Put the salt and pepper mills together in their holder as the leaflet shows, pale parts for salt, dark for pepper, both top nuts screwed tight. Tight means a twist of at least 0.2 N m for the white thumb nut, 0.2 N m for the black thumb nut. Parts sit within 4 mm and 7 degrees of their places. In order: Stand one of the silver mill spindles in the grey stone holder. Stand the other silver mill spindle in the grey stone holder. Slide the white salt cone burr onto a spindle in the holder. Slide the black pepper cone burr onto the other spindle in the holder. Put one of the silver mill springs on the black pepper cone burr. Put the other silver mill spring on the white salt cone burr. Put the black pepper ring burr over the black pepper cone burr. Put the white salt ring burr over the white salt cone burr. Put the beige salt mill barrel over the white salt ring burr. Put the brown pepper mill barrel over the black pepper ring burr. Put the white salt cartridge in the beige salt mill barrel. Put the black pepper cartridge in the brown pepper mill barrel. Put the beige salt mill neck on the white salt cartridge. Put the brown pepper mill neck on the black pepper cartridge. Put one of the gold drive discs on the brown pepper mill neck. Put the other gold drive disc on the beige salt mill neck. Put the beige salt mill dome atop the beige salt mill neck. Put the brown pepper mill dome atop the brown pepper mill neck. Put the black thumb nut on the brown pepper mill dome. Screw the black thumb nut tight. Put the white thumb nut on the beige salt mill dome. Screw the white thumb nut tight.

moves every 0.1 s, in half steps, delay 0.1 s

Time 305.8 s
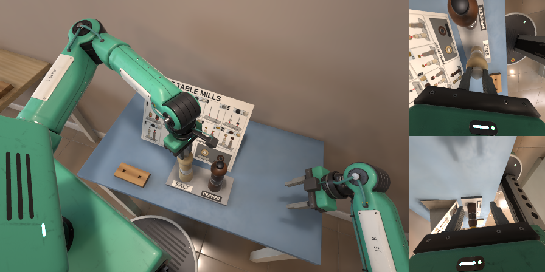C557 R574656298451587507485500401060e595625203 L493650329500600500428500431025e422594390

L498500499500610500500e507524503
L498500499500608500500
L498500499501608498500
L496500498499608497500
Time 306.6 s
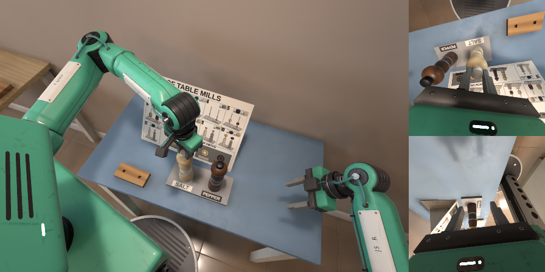C557 R574656298451587507485500401060e595625203 L493650328500600500431499572025e424603391

L498500499499608497500
L498500499499608497500
L498500499500608500500
L496500498500608500500e501518503
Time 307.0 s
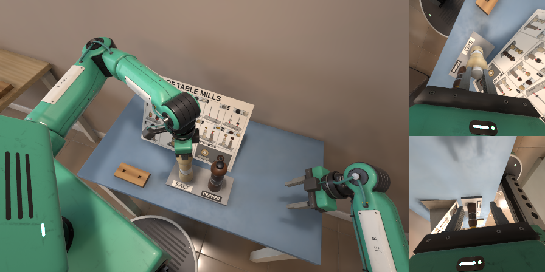C557 R574656298451587507485500401060e595625203 L493650328500600500501500600025e425608392

L496500498498584499500
L496500500498544499500
hold
hold
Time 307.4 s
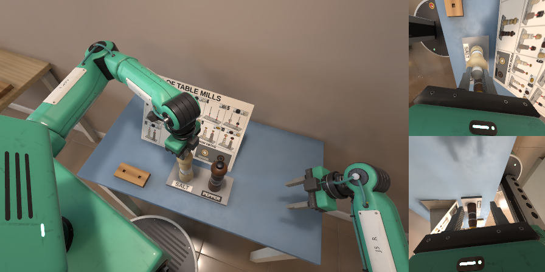C557 R574656298451587507485500401060e595625203 L493650328500600500556500583025e425610392

L496500498500500500500
L496500498500500500514
hold
hold
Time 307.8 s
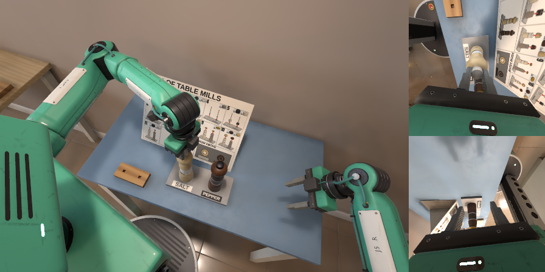C557 R574656298451587507485500401060e595625203 L493650328500600500556500583025e425610392

hold
hold
hold
L498498499500476500500
L498498499500436500500
